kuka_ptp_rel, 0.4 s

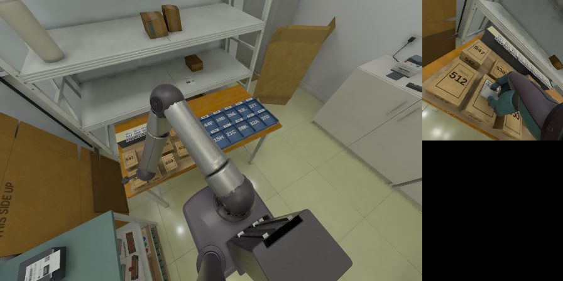R joints -15 60 33 111 60 -49 -43, 452 276 832, 1 0 -100, 100 2 1, 0, tips 17 45 120, 21 64 125, 7 44 74, -9 40 66, -21 39 59. Torso joints 745. Base. Camera 5 122 1619, 49 -27 -83, -47 -88 0

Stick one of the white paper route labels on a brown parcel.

PTP_REL {A1 1.10, A2 0.04, A3 0.35, A4 -2.78, A5 8.21, A6 4.41, A7 -8.64}
GRIP(37.9)
SET_thumb({thumb_x -6.9, thumb_y -43.4, thumb_z 2.6})
SET_index({index_x -1.1, index_y -1.5, index_z 0.1})
